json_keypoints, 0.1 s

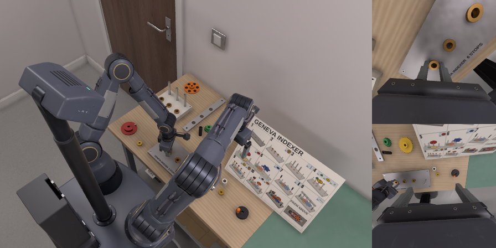R 453 -201 311, 0 0 -100, 0 -100 0, 110. L 379 84 29, 0 0 -100, -87 -50 0, 27. Base. Camera -132 -559 1292, 43 44 -79, 72 -69 0
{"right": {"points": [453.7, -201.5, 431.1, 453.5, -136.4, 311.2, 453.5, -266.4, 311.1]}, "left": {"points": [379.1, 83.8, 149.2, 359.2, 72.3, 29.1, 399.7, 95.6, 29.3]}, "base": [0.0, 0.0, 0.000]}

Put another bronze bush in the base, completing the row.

{"right": {"points": [453.7, -201.3, 431.2, 453.4, -136.2, 311.2, 453.4, -266.2, 311.2]}, "left": {"points": [379.3, 84.1, 148.7, 355.0, 70.2, 28.6, 404.1, 98.4, 28.8]}, "base": [0.0, -0.1, 0.000]}
